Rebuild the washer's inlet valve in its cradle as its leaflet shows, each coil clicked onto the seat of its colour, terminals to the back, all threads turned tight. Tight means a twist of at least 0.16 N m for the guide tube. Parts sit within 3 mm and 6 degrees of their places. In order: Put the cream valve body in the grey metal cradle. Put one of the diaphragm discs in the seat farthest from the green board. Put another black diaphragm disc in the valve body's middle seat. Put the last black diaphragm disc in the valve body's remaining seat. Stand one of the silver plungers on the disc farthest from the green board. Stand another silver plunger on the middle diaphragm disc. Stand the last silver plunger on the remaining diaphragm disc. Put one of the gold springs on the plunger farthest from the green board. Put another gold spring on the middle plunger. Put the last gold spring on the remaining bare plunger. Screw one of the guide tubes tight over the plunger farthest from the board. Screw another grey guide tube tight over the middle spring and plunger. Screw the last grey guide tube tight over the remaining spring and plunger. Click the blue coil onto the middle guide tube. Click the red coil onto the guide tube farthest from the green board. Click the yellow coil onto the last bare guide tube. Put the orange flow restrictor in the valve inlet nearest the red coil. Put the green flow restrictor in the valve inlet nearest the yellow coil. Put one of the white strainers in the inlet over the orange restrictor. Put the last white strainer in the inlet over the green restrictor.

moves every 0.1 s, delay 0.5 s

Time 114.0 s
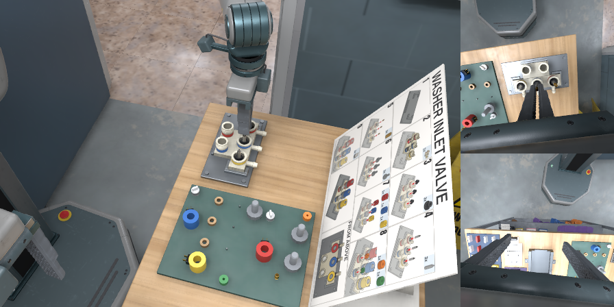C551 R439637296500600500535500594128e379588239 L510676413501600500525500597007e488615495

L499504501
L499505501
L499506501
L499506501
L499506500
L499506500
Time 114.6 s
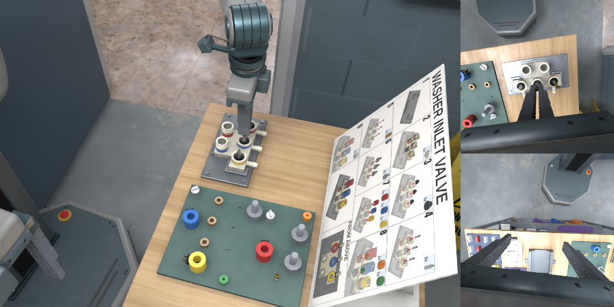C551 R439637296500600500535500594128e379588239 L510677413501600500525500597007e488616495

hold
L499503500
L499499500
hold
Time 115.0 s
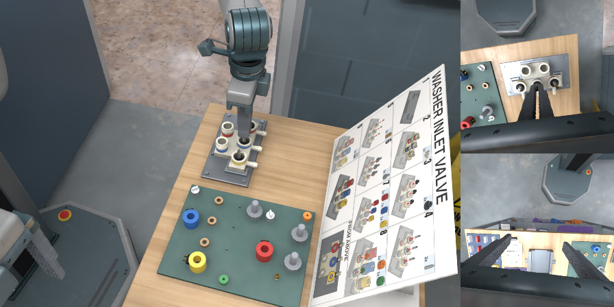C551 R439637296500600500535500594128e379588239 L510679413501600500525500597007e487617495

hold
hold
hold
hold
hold
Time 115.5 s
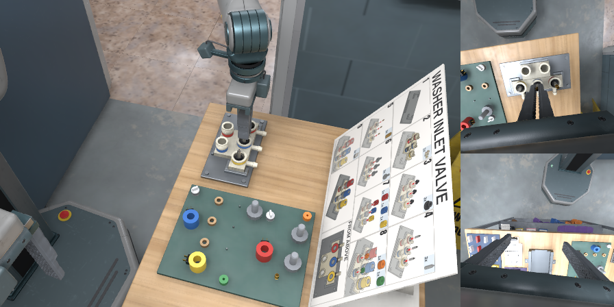C551 R439637296500600500535500594128e379588239 L510679413501600500525500597007e487617495

L499500501500500500507
hold
hold
hold
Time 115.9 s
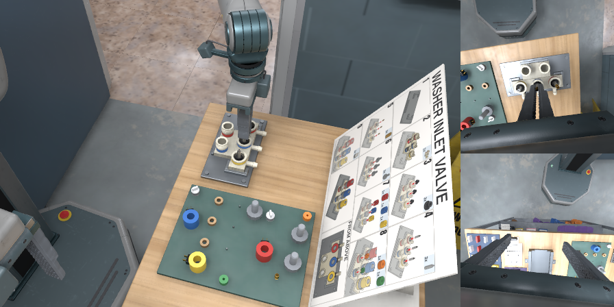C551 R439637296500600500535500594128e379588239 L510679413501600500525500597007e488617495

L499498500
L499497500
L500492500
L500486501
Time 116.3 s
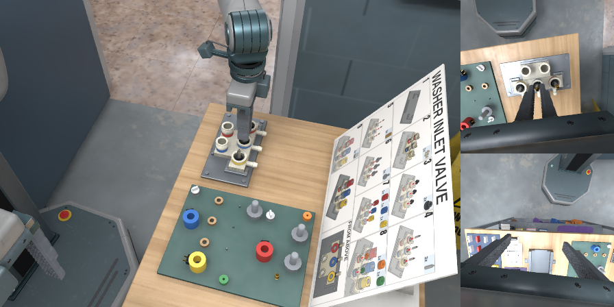C551 R439637296500600500535500594128e379588239 L510680413500600500525500597014e487617495

L501479493
L503475479500498500500
L506477460500495500500
L509485444500491500500
L510493434500488500500
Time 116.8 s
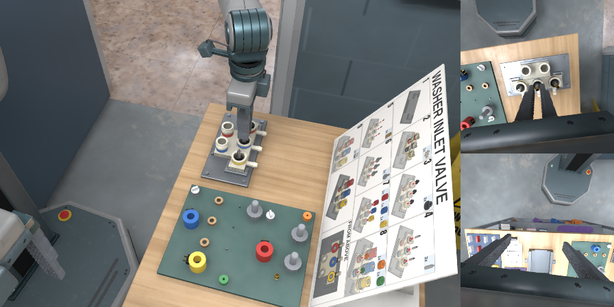C551 R439637296500600500535500594128e379588239 L510678413501600500525500597014e488617495

L511499430500486500500
L511502429499485500504
L511503429499484499500
L511502429499484499500
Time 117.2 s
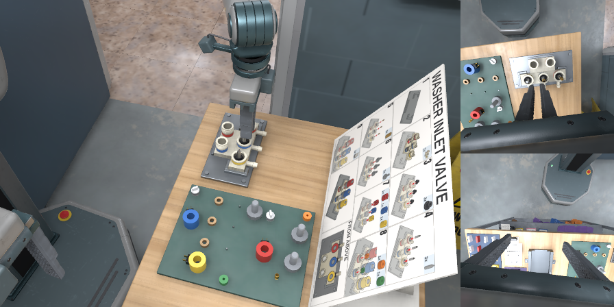C551 R439637296500600500535500594128e379588239 L512671405500600500522500597014e490614489

L511502429499483499500
L512502429499484499500
L512503429499485499500
L512505432499487499503
